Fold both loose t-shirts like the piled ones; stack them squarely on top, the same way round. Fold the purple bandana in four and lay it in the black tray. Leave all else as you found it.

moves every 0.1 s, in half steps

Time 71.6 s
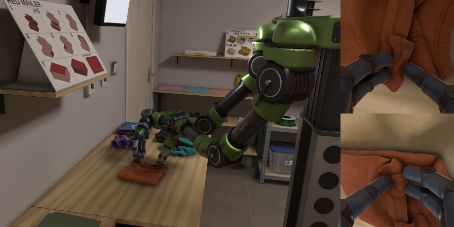C515 R468659608491589455532545583022t500480645i512519646m488518646e553609605 L499659597465592482521527594021t500519645i512482646m488481646e559610516

R508502514516500494500t500495500i500505500m500506500 L508504512520504489500t500506501m500495501
R508502516518500496500t500499500 L508502516520504489500i500499500
R509502520518500496500 L507502520520502489500
R511502522518500496500m500499500 L509502522520502489500
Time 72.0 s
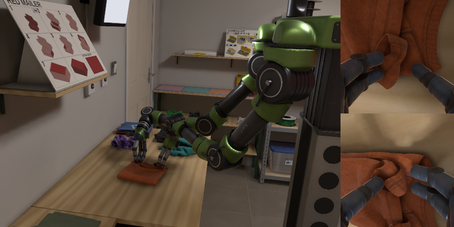C515 R469660611494593463533537587032t500475645i512524646m488524646e554609604 L500660600470595492524515596033t500526646i512476646m488476647e558611514

R511500526518500496500 L511502524520502487500
R513500528518500496500 L511500526520502489500
R513500532516500496500 L511500530518502490500
R515500534512500496500 L511498532516502492500
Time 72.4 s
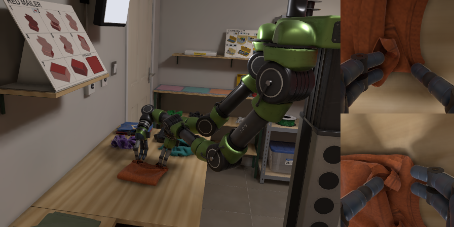C515 R471661616496596472534528590032t500475645i512524646m488524646e554610604 L502661605477597503525503597033t500525646i512476646m488476647e557611513

R515500536510500496500 L513498532512502494500
R515498534 L513496532512502496500
R513496532508498498500 L513494530512502496500
R513492528508498498500 L513492526512500496500
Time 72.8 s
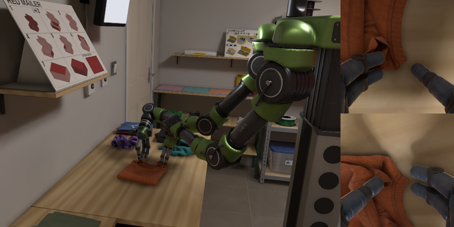C515 R473661622497597476534523591032t500475645i512524646m488524646e555609606 L504661610479597509527496596033t500525646i512476646m488476647e557610514

R510482518510500496500 L512482514512500496500
R506472508510500496500 L510472502512498496500
R502462498508500496500 L506464494510498496500
R500460494508500496500 L504460490508496496500
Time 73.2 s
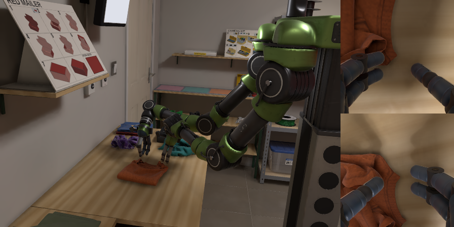C515 R474658625499598481534518592032t500475645i512524646m488524646e554609606 L505657612481597515526490596033t500525646i512476646m488476647e558611513

R498458492508500498500 L502458488
R498458490508500498500 L502460484504496498500
R496460484508500498500 L499462480502496498500
R495464478 L497466476502494498500
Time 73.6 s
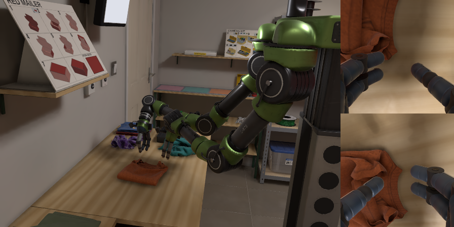C515 R473652624500599485534514593032t500475645i512524646m488524646e554609605 L505651610482597517524487596033t500525646i512476646m488476647e558612511

R493468474506500496500 L493470472
R493472470506502496500 L493472468500494498500
R491474466506502498500 L491476466500496498500
R491478464504502498500 L489480464500496498500
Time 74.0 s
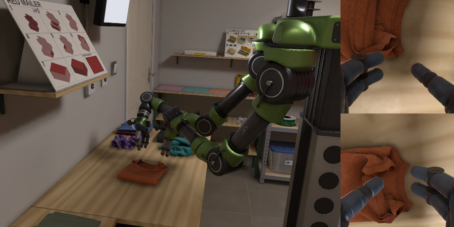C515 R472647619502599489535510593032t500475645i512524646m488524646e553609603 L504647606483597517521486597033t500525646i512476646m488476647e558614509

R489480464504502498500 L489484462500496498500
R489484462504502498500 L489486462500496498500
R489486464 L489488464500496498500
R491490468502504500500 L489490466500496498500
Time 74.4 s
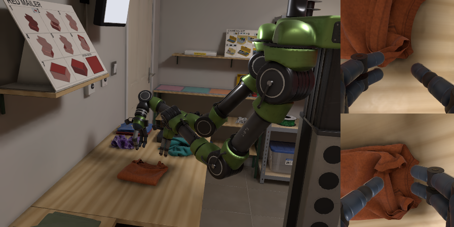C515 R470645614503600491536508593032t500475645i512524646m488524646e552610600 L502645600483597517519486597033t500525646i512476646m488476647e558615506

R493492472 L491494472
R495494480 L495496480
R498496486 L496496488
hold
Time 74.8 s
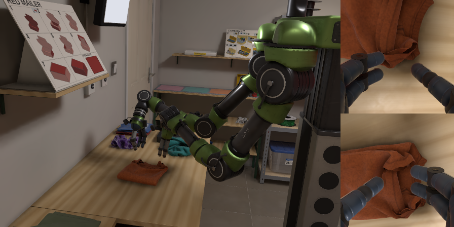C515 R469644611502600491537507592032t500475645i512524646m488524646e551610599 L501644597484597517517486597033t500525646i512476646m488476647e558616504

hold
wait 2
L502500496
Re498490500 Le500494498
R502500498e500482498 Le502484496
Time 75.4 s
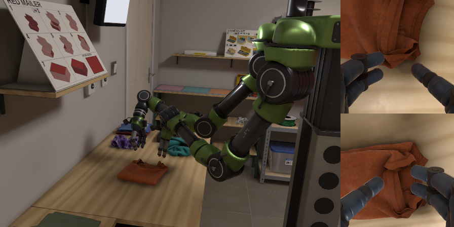C515 R469644610502600491537507592032t500475645i512524646m488524646e552610598 L501644596484597517517486597033t500525646i512476646m488476647e558616504

Re502474498 L502500498e502474496
Re502466498 Le504466494
R502500498502500500500e504460498 Le504460494
Re504454498 Le504456494
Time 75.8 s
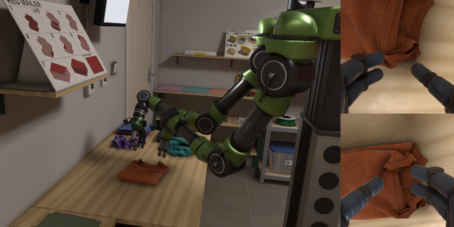C515 R469644610503600491537507592032t500475645i512524646m488524646e552605598 L501644597484597517517486597033t500525646i512476646m488476647e559612503

Re504450498 Le504452494
Re502450498 Le504452494
R502496498e502452500 Le502452496
Re500456500 L500498498e502458496
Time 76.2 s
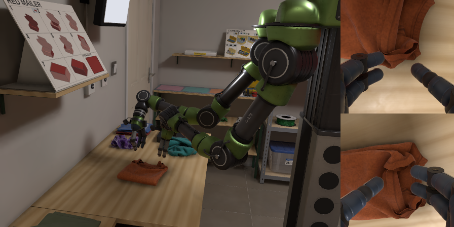C515 R469644610503600492537507592032t500475645i512524646m488524646e553598597 L501644597484597517517486597033t500525646i512476646m488476647e559604502

Re500462500 Le500464498
L502496498
hold
L502496498
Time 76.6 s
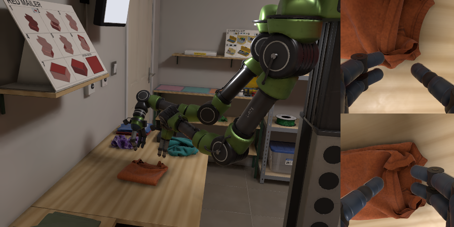C515 R469644610503600492537507592032t500475645i512524646m488524646e554594597 L501644597484597517517486597033t500525646i512476646m488476647e560600502

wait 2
R500496490t500496500i500504500m500505500 L498498492t500504500i500495500m500496500
R498496484 L496498486
R495498472502498498500 L493498478i500496500
R493498462504498498500t500498500 L489498470502502498500
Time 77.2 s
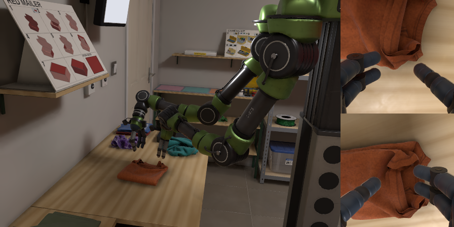C515 R468644608503600492537506593040t500471645i512528646m488528646e554594597 L500644595484597517517486597040t500529646i512472646m488472647e560600501

R491498452506498496500 L483500462502504498500
R490498444506498496500 L479500455502504498500
R488500440508498496500 L477500451502506498500
R488502438508496496500 L477502449504506498500
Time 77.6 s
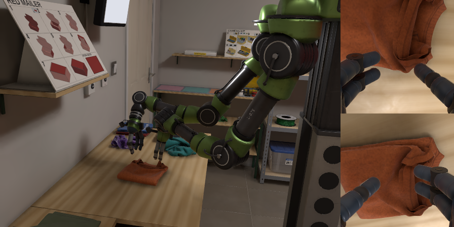C515 R466644600505600496536502593041t500470645i512528646m488528646e552594593 L496644588486597519520484597041t500529646i512472646m488472647e559601498

R488504440510496496500 L479504449504504496500
R486504440510498496500 L479504449504504496500
R486504440512498496500 L479504449504504496500
R486506438512498496500 L479506447504504496500
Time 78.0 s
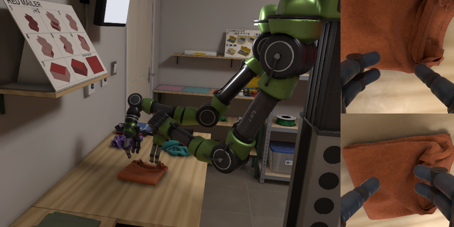C515 R464645592507600501535497594041t500470645i512528646m488528646e551594588 L493645581488597521521482596041t500529646i512472646m488472647e559603493

R486508438514498496500 L479510447504504496500
R486510440514498496500 L479512447504504496500
R486514440514498494500 L481514447506502494500
R486520444516498494500 L483520448506502494500
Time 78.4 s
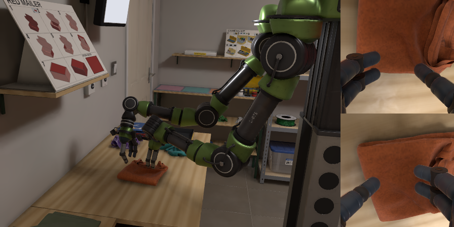C515 R461647582510599510533488593041t500470645i512528646m488528646e548592583 L490647572491597524523478595041t500529646i512472646m488472647e559604489

R487528450516500494500 L485530454506500494500
R489536456516500494500 L487538460506500496500
R491540464514500496500 L491542466506500496500
R495540472512500496500 L493540472
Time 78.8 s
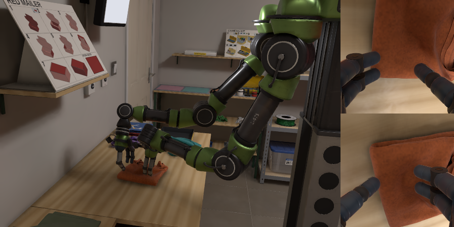C515 R459653575514597518533478592041t500470645i512528646m488528646e545590579 L487653566494596527523475594041t500529646i512471646m488472647e559604486

R497532480510500498500 L497534478504500498500
R498524484508498498500 L498524484
L500516490
hold
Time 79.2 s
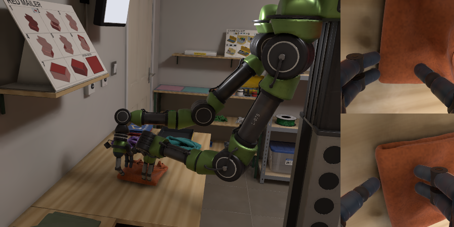C515 R459657573515596522532474591041t500470645i512528646m488528646e543588576 L487657564494596529522473594041t500529646i512471646m488472647e559605485

hold
hold
L502498500
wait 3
L502498500
hold
L502498502
hold
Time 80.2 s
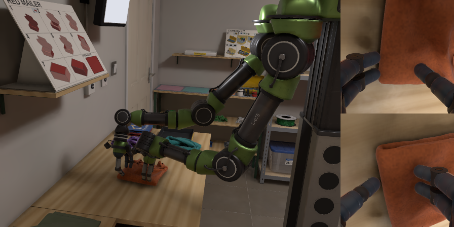C515 R459657573515596522532474591041t500470645i512528646m488528646e543588576 L487657564494596529522473594041t500529646i512471646m488472647e559605485

L502498500
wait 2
R502502500 L502502498
R502506500 L502504500500502500500
R502510502 L502510500500502498500
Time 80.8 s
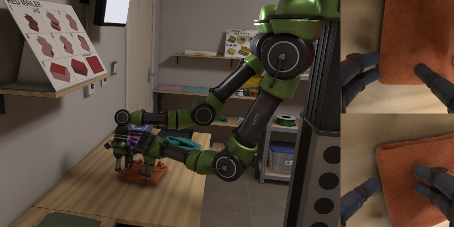C515 R459658573515596522532474591041t500470645i512528646m488528646e543588576 L487658564494596529523473594041t500529646i512471646m488472647e559605485

R502514502 L502514500
R502518504 L502518498500502498500
R502522504500502502500 L502520498
R504522504 L502520500500502498500
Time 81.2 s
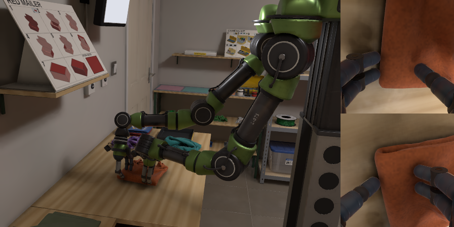C515 R459661573515596522532474591041t500470645i512528646m488528646e542588577 L487661564496596529523473593041t500529646i512471646m488472647e558604485

R504520504 L502518500
R504516502 L502514500500502500500
R502512502 L502512500500502500500
L502506500500502500500
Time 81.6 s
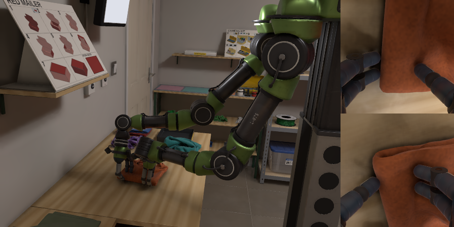C515 R459664574514596522533474591041t500470645i512528646m488528646e542588577 L487664564497596529524473593041t500529646i512471646m488472647e558604486

R502502500502500500500
L502500498
hold
R502498500500500500500i500501500
hold
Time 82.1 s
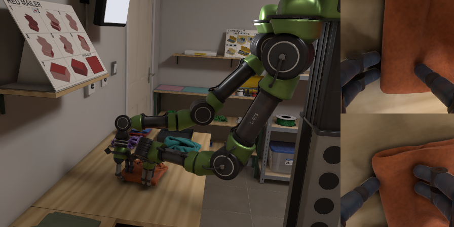C515 R459664574514596523533474591041t500470645i512528646m488528646e542588577 L487664564497596529524473593041t500529646i512471646m488472647e557604486

R502500500
R502502500 L502502500
R504504500 L500504502
R504504500 L500506502
R504504502 L500506502
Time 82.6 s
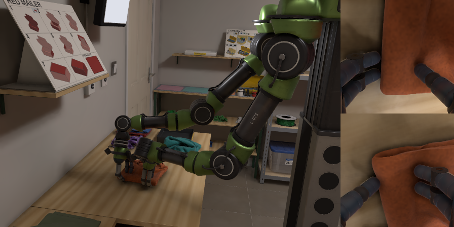C515 R459665574514596523533474591041t500470645i512528646m488528646e542588577 L487664564497596529524473593041t500529646i512471646m488472647e557604486

L502508502m500499500
R504504502i500501501
Rt500500501
L502504500m500498501
hold
R504506502 Lm500497501
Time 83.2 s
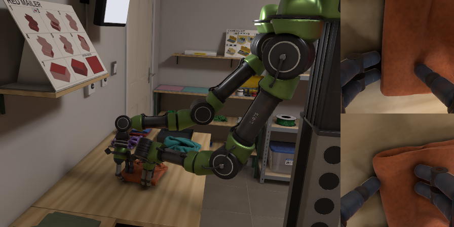C515 R459665574514597522533474591040t500471645i512529647m488529646e542587577 L487665564497596528525473593040t500529646i512471646m488473646e556604486

Lm500497502
Ri500499500
Rt500499500 Lm500496502
L502506502
hold
Rt500498501i500500499
Lm500496502
L502506500
Lm500496502
Rt500498501 Lm500495502
R504506502498500500500 L502508500496500500500
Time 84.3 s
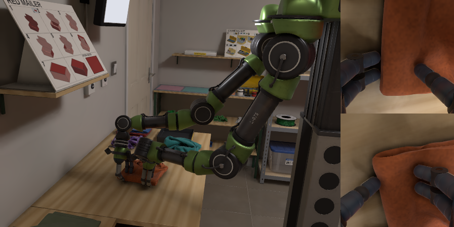C515 R459665574514597522533475591040t500471645i512528646m488529646e541587577 L487664564497596528524473593041t500529646i512471646m488472646e556603486

R504508504496500502500 L504508502492502500500
R506508504492500502500i500501501 L504508502490502500500
R506506504492500504500t500497501 L504508502488502502500
R506506504492500504500 L504508502488502500500
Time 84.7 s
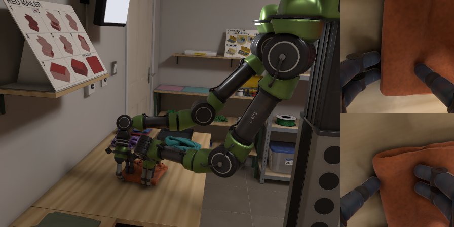C515 R459665574512598518533479592041t500471646i512529647m488528646e543588578 L487665565497597523525479594040t500529646i512471646m488473647e555603488

R506506504492500504500 L504508502486502500500m500494502
R506506502492500504500 L504508500486502500500
R504506502492500502500 L504508500488500500500m500493501
R504506502494500502500 L504508500490500502500
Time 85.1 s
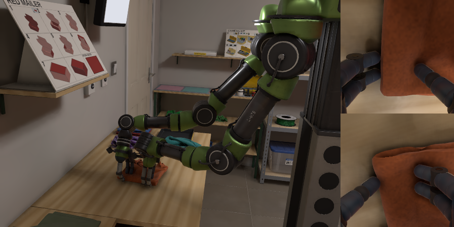C515 R459665575510599513533484593041t500471646i512528647m488528646e544590579 L487665565497599516526486596040t500529646i512471646m488473647e554602490

Rt500497500 L504506498
Rm500500501
R504506500i500501500
Rt500498500 L502506498
Lt500501499m500493501
Rm500501500
Lm500493502
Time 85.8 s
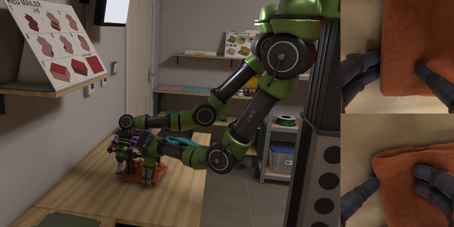C515 R459665575509599512534485593041t500470645i512528646m488528647e545590580 L487665565497599514526488596041t500529645i512471646m488471646e554602490

Lt500501500
Rt500499500 Lm500494502
Rt500503500i500497500m500496500 Lt500498500i500503499m500500501
Rt500504500i500495500m500495500 Lt500491498i500508498m500507498
Rt500504500m500495500 Lt500483495i500514496m500514496
Rt500504500i500495500m500495500 Lt500479493i500516496m500518495
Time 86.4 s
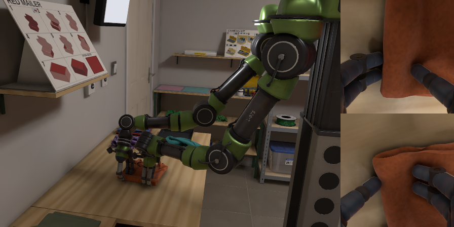C515 R459665575509599512534485593036t500473645i512526647m488525647e545590580 L487666565497599514526488596027t500522643i512479645m488477645e554602490

R504506500t500504500i500495500m500495500 Lt500483494i500514496m500515496
Rt500504500i500495500m500495500 L502502498t500488497i500511498m500511498
Rt500505500i500495500m500494500 L502504498t500490497i500510498m500509498
Ri500495500m500494500 L502506498t500490497m500509498
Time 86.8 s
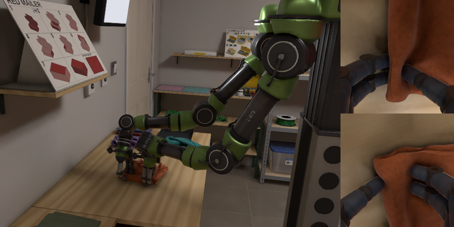C515 R459665575510599513534485593029t500477645i512524647m488522647e545590580 L487666565497599514526488596007t500512641i512487643m488488643e554602490

Rt500505500i500495500m500494500 Lt500488496i500511497m500510498
Rt500505500i500494500m500493499
R504504498t500505500m500493499 Li500511496m500510497
Rt500505500i500494499m500493499 Lt500487495i500512496m500511496
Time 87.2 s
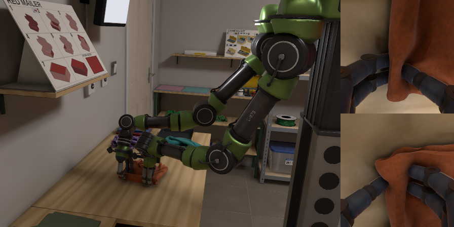C515 R459665575509599513534485593021t500482645i512521647m488518647e544590580 L487666565497599514526487596007t500512641i512488644m488488644e554602490

R504506498t500505500i500493499m500494499
Rt500505500m500494499
Rt500505500i500494500m500494500 Lt500486494i500513495
Rt500506500i500499500
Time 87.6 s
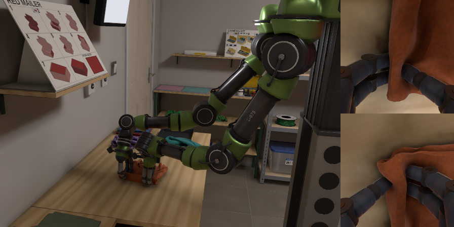C515 R459665575510599513533485593013t500486646i512518647m488514647e545590580 L487666565497599514526487596006t500511642i512488645m488488644e554602490

Rt500506500m500497500 L502504498m500512496
R502506496t500507499i500500499m500499499
Rt500506498i500495499m500494498
Rt500513493i500488496m500486495 L504506500
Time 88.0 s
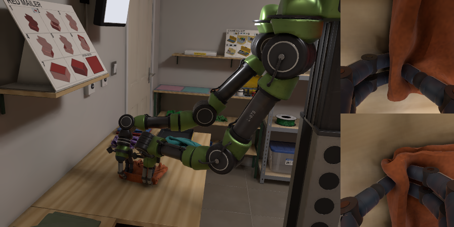C515 R459665575510599513533485593010t500490646i512519647m488516648e544590579 L487666565497599514526487596006t500512642i512488645m488489644e554602490

Rt500520489i500482494m500480492
Rt500521488i500481493m500479491
R504504500
Ri500484494 L502506498502500498500
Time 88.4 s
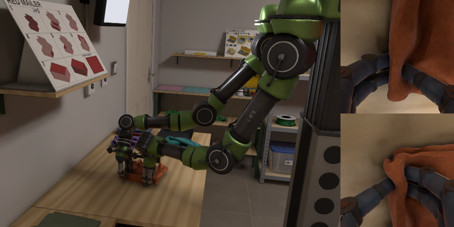C515 R459665575510599512533485593005t500492645i512515646m488513647e544590579 L487666565497599514526487596006t500512642i512488645m488489644e554602490

R504504500502500498500 L502506498504500498500
R504506498504500498500 L502506498506502498500
L504506498506502498500
R504506498504500498500 L504506498506500500500
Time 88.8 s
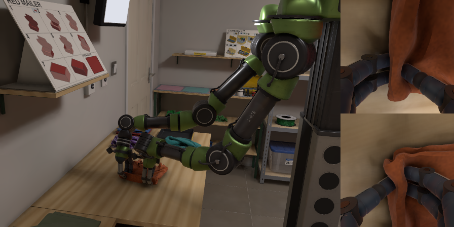C515 R459665575510598514533483593005t500492645i512514646m488513647e544590579 L487666565498599517526484595006t500512642i512488645m488489644e554602490

R504506498504500498500 L504506498506500500500
R504504498506500498500 L502506498506500500500
R504504498506500498500 L502506498506500498500
R504506498 L502506498506500498500
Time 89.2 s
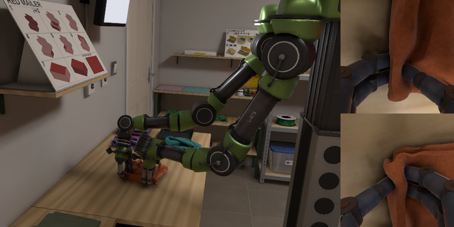C515 R459665575511598517533480592004t500492645i512514646m488513647e544589578 L487666565498598520526481595006t500512642i512488645m488489644e555602489

R504506500504498498500 L502506498506500498500
R504506500504498498500 L504506498506502500500
R504506498506498498500 L504506498506502500500
R504506498506500498500 L504506498506500498500
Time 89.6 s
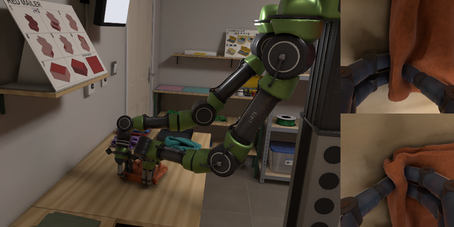C515 R459666574512597520532477592004t500492645i512515646m488513647e543589578 L487666565498597524526478594006t500512642i512488645m488489644e555603488

R504506498506500498500 L502508498506500498500
L502508498506500498500
R504506500504500496500 L504506498506500500500
L504506498506500500500
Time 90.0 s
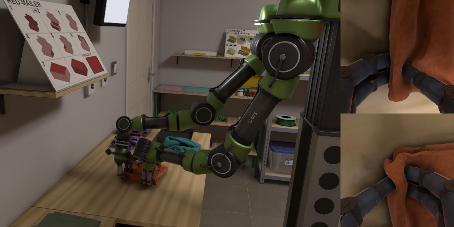C515 R459666574513597523532474591004t500492645i512515646m488513647e542588577 L487666565498596527526474593006t500512642i512488645m488489644e555603487

R504504500502500498500
hold
hold
hold
R504498502 L504498502498500500500
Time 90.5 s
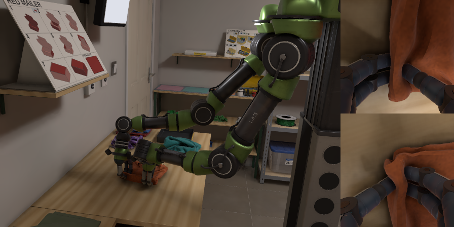C515 R459666574513596523532474591004t500492645i512514646m488513647e542588577 L487666564498596529526473593006t500512642i512488645m488489644e556603487

R504492502498500500500 L504492502498500502500
R506480504 L504480504496500506500
R506470506496502500500 L504468506496500508500
R506458508494502500500 L506456508496500510500t500485493
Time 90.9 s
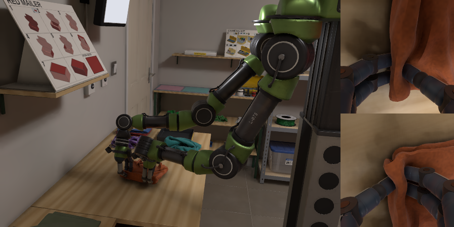C515 R460663575513597522532475591004t500492645i512514646m488513647e543589577 L487663565496596526527476593006t500512642i512489644m488489644e557604487

R506450508494502500500 L508446510494498512500
R506444510492502500500 L508444510492498512500
R506442512492502500500 L508442512492498514500
R508444516492502500500 L508442516492500514500
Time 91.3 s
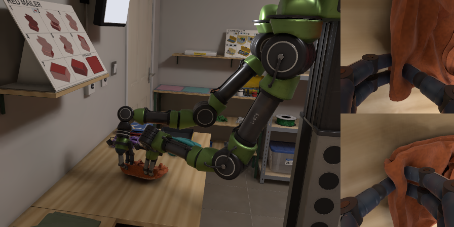C515 R460654577513598518533479592004t500492645i512514646m488513647e545590579 L488655567489597522528481594006t500512642i512489644m488489644e559604487

R508444518492502500500 L507442520490500512500
R509446520490502500500 L509444522490500512500
R511446522490502500500 L511444526488500512500
R511448524490502500500 L511446526488500512500
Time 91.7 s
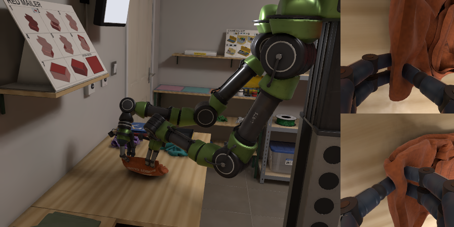C515 R461646580513598512534484592004t500492645i512514646m488513647e546591581 L489646570483597517529489595006t500512642i512489645m488489644e560604489

R511448526490502502500 L511446528486500512500
R511448526488504502500 L513448528486502512500
R513448530488504502500 L511448528486502512500
R513448530488504500500 L511450526486502512500
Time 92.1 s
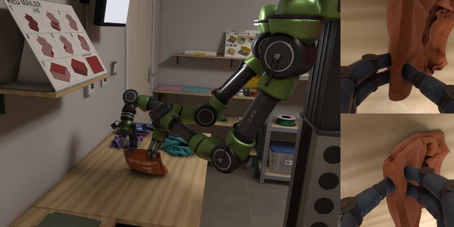C515 R463638584513599506536490593004t500492645i512514646m488513647e547592584 L490638575477597509530498595006t500512642i512489645m488489645e559603493

R511448530488504500500 L509450524486502512500
R509448528488504502500 L509448520484502512500m500512495
R509446528486504502500 L508448516484504514500i500513495
R507446528486506502500 L506448512484506516500
